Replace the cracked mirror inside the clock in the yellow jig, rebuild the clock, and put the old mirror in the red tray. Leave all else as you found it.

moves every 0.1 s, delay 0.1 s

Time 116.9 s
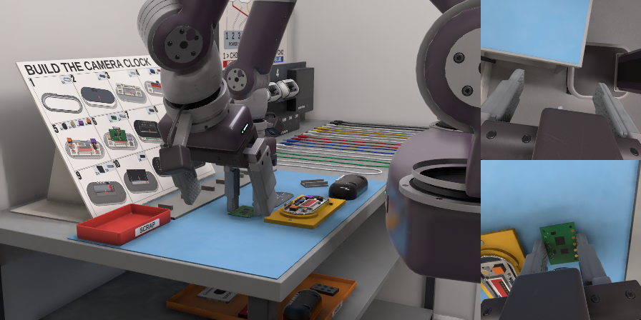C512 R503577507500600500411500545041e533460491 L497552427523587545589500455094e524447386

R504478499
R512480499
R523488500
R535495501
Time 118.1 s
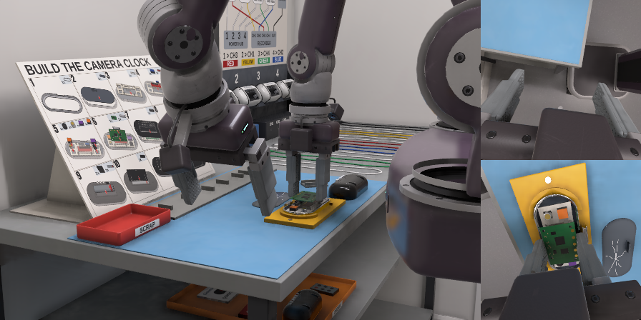C512 R530571507500600500411500546041e549449492 L497552427523587545589500455094e523447386

hold
hold
R500500499501500499500
R499502499502499499500
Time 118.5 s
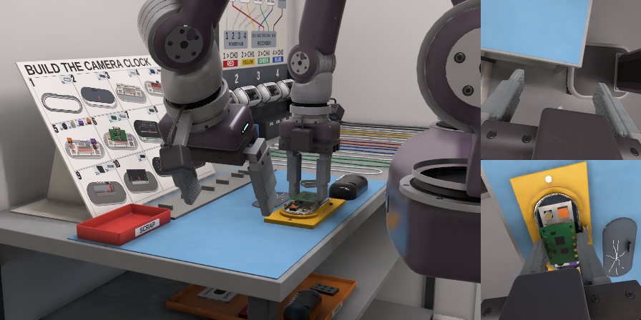C512 R530571507500600500411500546041e549449492 L497552427523587545589500455094e524447386

R499502500503499499500
R500502500503500499500
hold
R501501499
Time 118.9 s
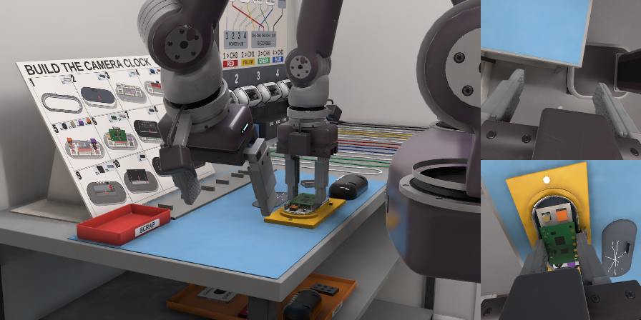C512 R530572507502600504411500546041e548450491 L497552427523587545589500455094e524447386

R501502499
R501503499
hold
R500500498
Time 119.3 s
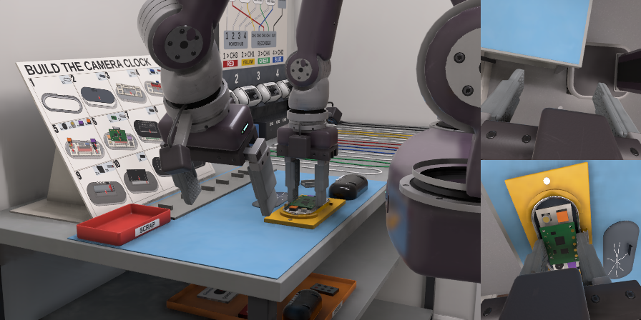C512 R530574507502600504411500546041e547451491 L497552427523587545589500455094e524447386

R501501498498500501500
R501501499497500502500
R501502500497500501500
R500502500
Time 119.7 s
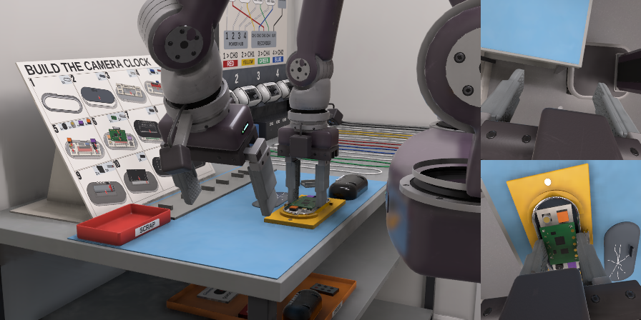C512 R530574507501600501411500546041e547451492 L497552427523587545589500455094e523447386

R500502500
hold
R501500501
R501498502
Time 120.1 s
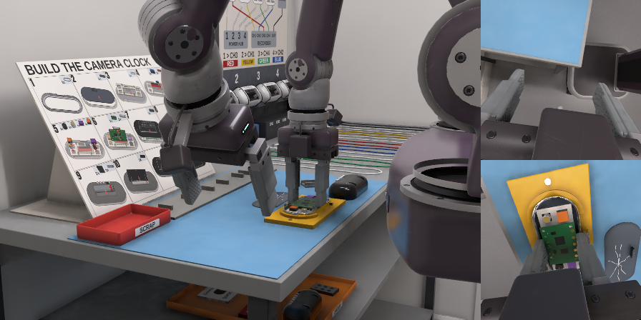C512 R530574507501600500411501546041e547451493 L498552427523587545589500455094e523447386

R501497501
hold
hold
hold
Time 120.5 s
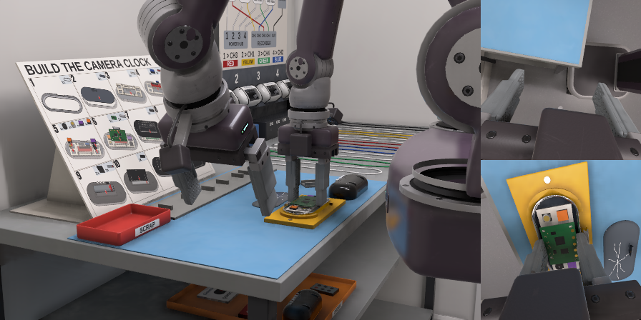C512 R530573507501600500411500546041e547451493 L497552427523587545589500455094e524447386

R500500499
R500500498
hold
R500500499
R500501499
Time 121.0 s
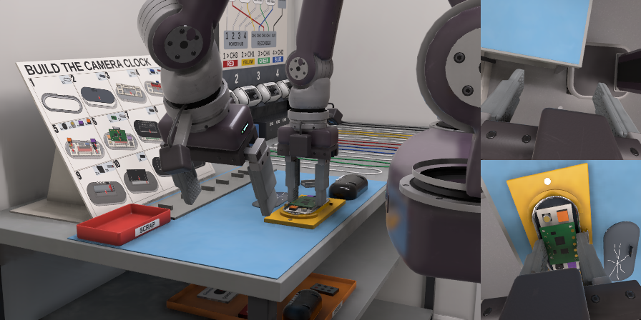C512 R530573507501600500411500545041e547451493 L497552427523587545589500455094e524447386

R501501499500500500514
R501501499500500500505
hold
hold
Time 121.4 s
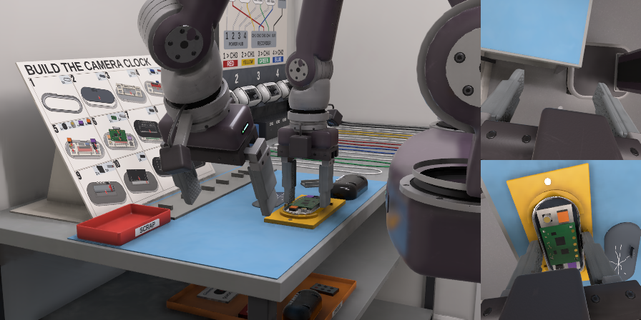C512 R530574507501600500411501545046e547451493 L497552427523587545589500455094e524447386

R501499500
R501494500
R500489500500502500500
R498489500500510500500
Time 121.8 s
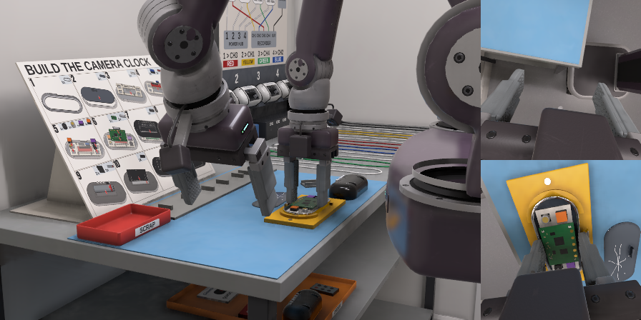C512 R530573507501600500411501545046e547451493 L497552427523587545589500455094e524447386

R496493501501519501488
R493497503500531501500
R491499504500541500500
R490499505500548500500
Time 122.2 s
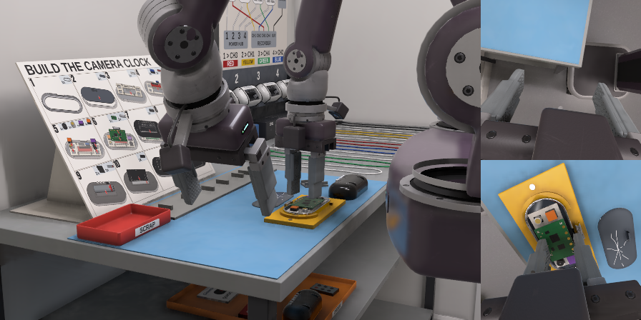C512 R528570508500600500426500568034e548449491 L497552427523587545589500455094e524447386

R490499505500551500500
R490499505500551500500
R489499505500550501500
R491499504500543501500
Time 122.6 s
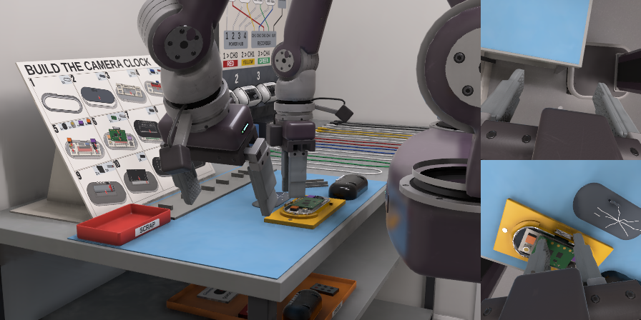C512 R523570510501600500491500600034e546450492 L497552427523587545589500455094e524447386

R493500503500535501500
R496501502500523500500
R498502501500512500500
R500502500
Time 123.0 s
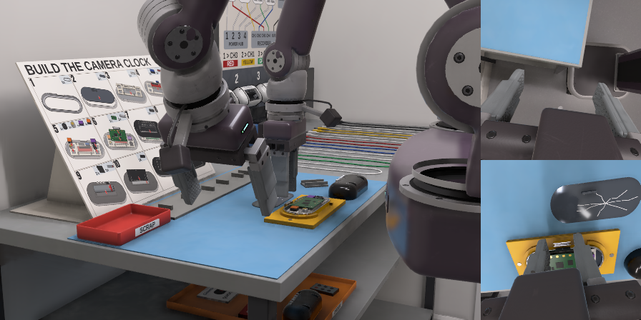C512 R520571512500600500541500591034e545452493 L497552427523587545589500455094e524447386

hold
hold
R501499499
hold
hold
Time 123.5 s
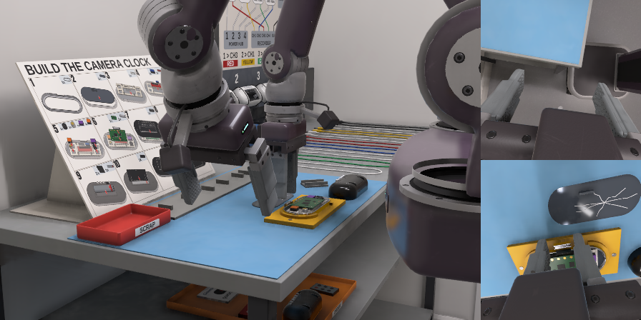C512 R520571512500600500545500589034e544452493 L497552427523587545589500455094e524447386

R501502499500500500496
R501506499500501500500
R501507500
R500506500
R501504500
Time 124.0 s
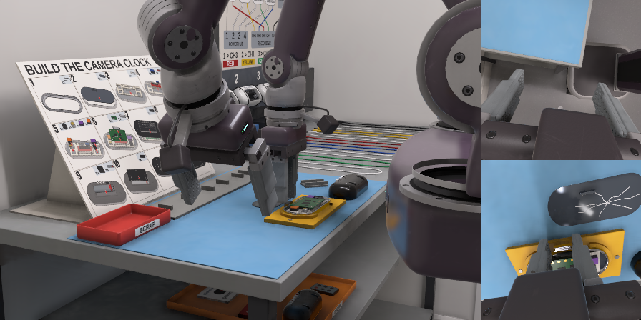C512 R520574512500600500545500589030e543454494 L497552427523587545589500455094e524447386

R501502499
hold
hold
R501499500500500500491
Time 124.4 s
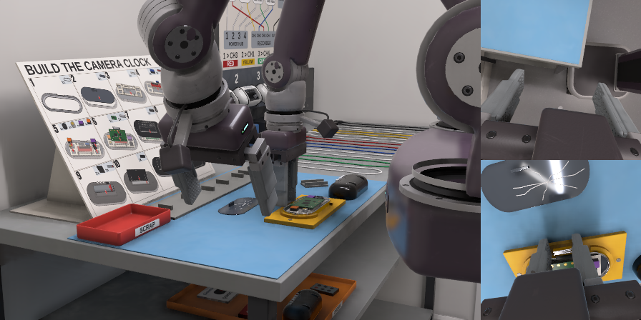C512 R520575512500600500545500589030e542455495 L497552427523587545589500455094e524447386

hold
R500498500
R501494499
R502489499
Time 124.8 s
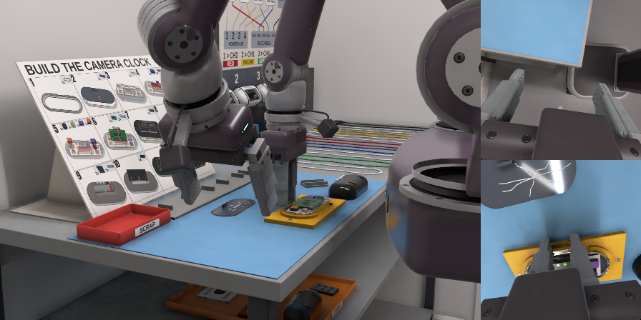C512 R520575512500600500545500589025e542455495 L497552427523587545589500455094e524447386

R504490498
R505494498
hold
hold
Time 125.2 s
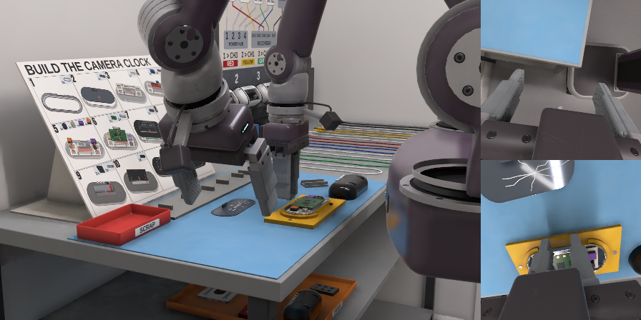C512 R521572512500600500545500589025e545452493 L497552427523587545589500455094e524447386

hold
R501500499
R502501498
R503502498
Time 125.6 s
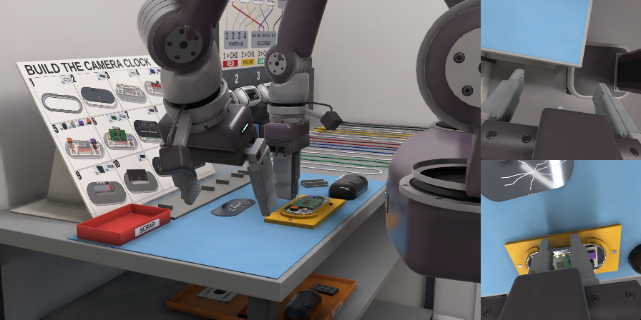C512 R521572512500600500545500589025e545452493 L497552427523587545589500455094e523447386

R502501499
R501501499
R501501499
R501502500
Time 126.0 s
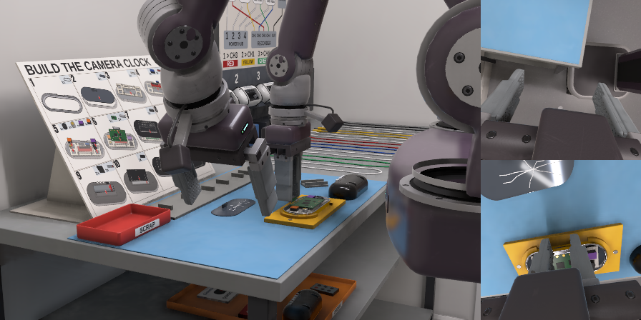C512 R522573511500600500545500589025e544452494 L497552427523587545589500455094e524447386

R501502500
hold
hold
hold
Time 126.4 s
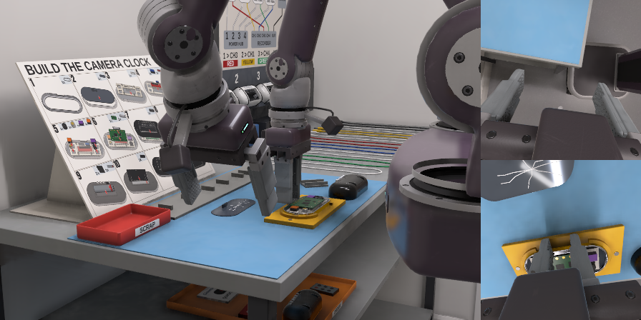C512 R522574511500600500545500589025e544453494 L497552427523587545589500455094e524447386

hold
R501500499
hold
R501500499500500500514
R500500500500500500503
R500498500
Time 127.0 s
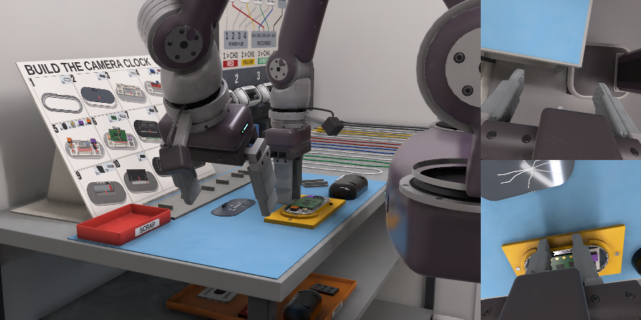C512 R522574511501600500545500589040e544453494 L497552427523587545589500455094e524447386

R501492500
R502486500
R505486503500495500500
R509490509500488500538
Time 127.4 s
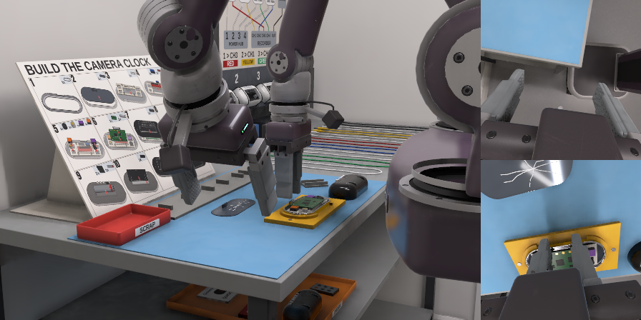C512 R522570511500600500545500589028e545451493 L497552427523587545589500455094e524447386

R518494517500477500500
R525497524500468500500
R529499528500463500500
R531500530501460500500
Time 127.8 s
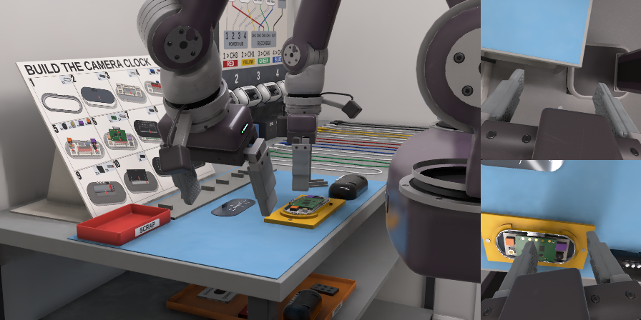C512 R530568519500600499509501600066e551449496 L497552427523586545589500455094e523447386

R532500531501458500500
R532499531501458500500
R532499532501458500500
R532499531502459499500
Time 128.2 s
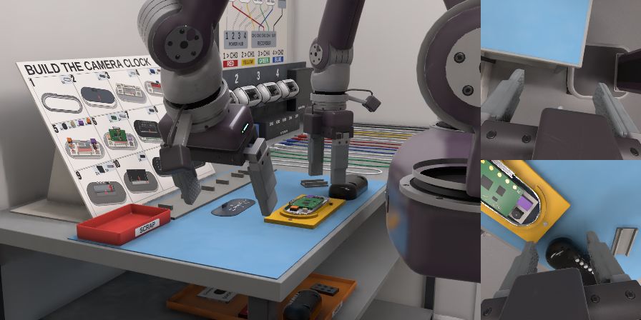C512 R543568532499600499450500587066e559450504 L497552427523586545589500455094e523447386

R529500527502463499500
R525500524501469499500
R517500516501478499500
R510501509501488500500
